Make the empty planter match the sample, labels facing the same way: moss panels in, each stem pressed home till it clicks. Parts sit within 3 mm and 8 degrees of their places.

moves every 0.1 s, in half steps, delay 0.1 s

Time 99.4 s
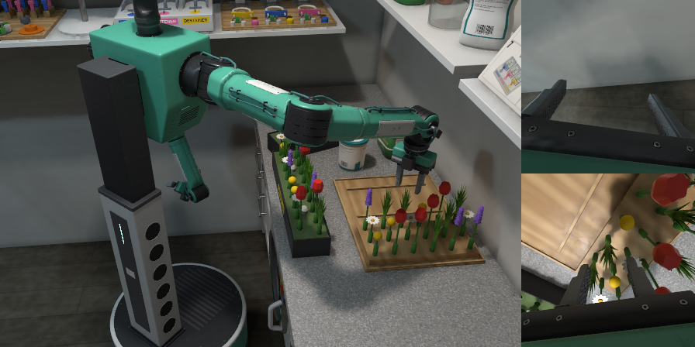C535 R605715542500600500576500435050e525636501 L400841717447544572575565516110e400731702

R498540499
R498538499
R496530499
R496516499
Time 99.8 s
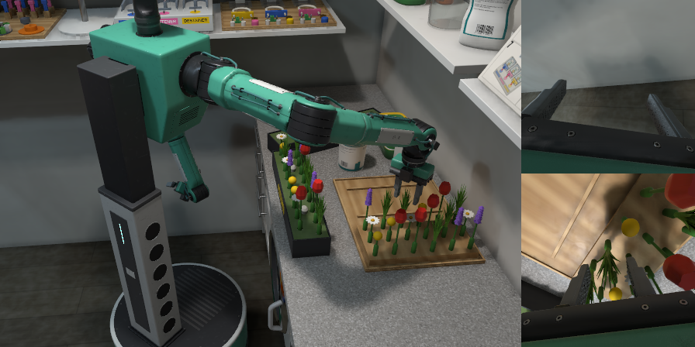C535 R605725542500600500576500435050e528637502 L400841717447544572575565515110e400731702

R496506501
hold
hold
R498498499500500500460
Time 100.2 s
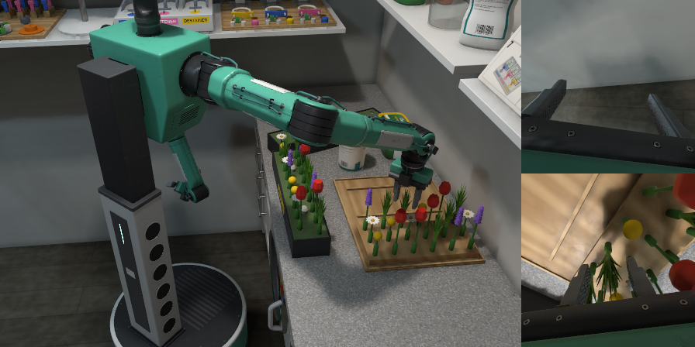C535 R605727542500600500576500435050e528637503 L400841717447544572575565516110e400731702

R498498499500500500460
R498496499500500500464
hold
hold
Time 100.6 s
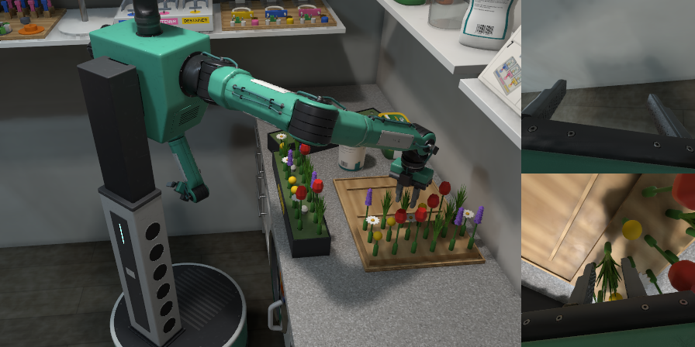C535 R605727542500600500576500435036e529637503 L400841717447544572575565516110e400731702

R496484501
R495466503
R491446510e486500490
R484434525e486502490
